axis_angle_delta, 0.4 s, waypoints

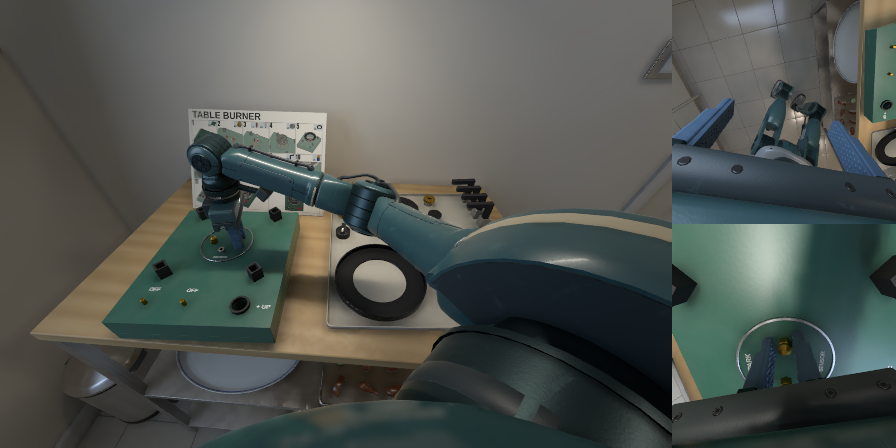R 565 -165 931, 1 0 -100, -85 53 0, 22. L 309 251 1210, 0 0 -100, 34 -94 0, 110. Base. Head -41 40. Camera 94 -56 1335, 58 -50 -64, -65 -76 0

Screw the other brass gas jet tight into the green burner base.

right position: 0.0 0.0 0.0; rotation: -0.01 0.00 1.00 46.6
left position: 0.0 0.0 0.0
base: 0.0 0.0 0.0
